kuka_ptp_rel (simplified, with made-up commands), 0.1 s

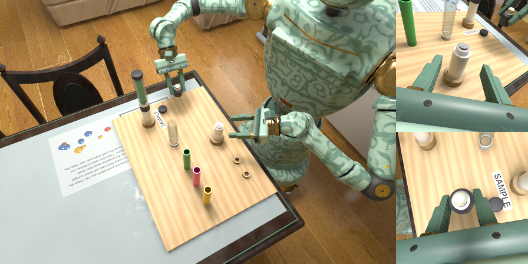R joints 39 69 -18 116 -109 88 -65, 493 -286 840, 21 57 -80, 94 -33 1, 35. L joints 54 36 -70 135 24 -57 -122, 453 -34 833, 55 -76 -36, -80 -60 3, 60. Torso joints 174. Base. Camera 891 237 1568, -38 -39 -84, -74 68 2

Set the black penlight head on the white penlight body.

R: PTP_REL {A1 2.21, A2 -1.60, A3 -1.73, A4 3.31, A5 -1.71, A6 1.08, A7 2.95}
R: GRIP(30.5)
L: PTP_REL {A1 -2.83, A2 0.65, A3 0.67, A4 -1.36, A5 -5.87, A6 6.10, A7 -1.05}
